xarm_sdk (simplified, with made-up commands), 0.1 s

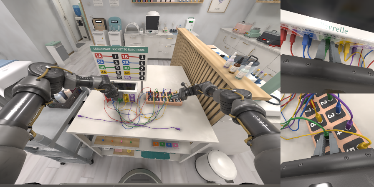R 707 -292 68, 23 70 -67, 95 -32 0, 12. L 682 185 98, 55 -3 -84, -6 -100 -1, 12. Base. Head 0 45. Camera 132 0 692, 71 0 -71, 0 -100 0
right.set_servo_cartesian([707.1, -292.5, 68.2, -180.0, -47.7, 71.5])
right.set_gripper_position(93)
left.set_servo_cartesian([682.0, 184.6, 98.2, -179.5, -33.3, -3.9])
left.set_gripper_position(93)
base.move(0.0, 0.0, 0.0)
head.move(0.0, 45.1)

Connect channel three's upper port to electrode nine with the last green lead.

right.set_servo_cartesian([707.3, -292.6, 70.8, -179.7, -48.2, 71.3])
right.set_gripper_position(208)
left.set_servo_cartesian([680.6, 184.5, 98.1, -179.5, -32.8, -3.9])
left.set_gripper_position(170)
base.move(-0.2, 0.0, 0.0)
head.move(0.1, 45.1)
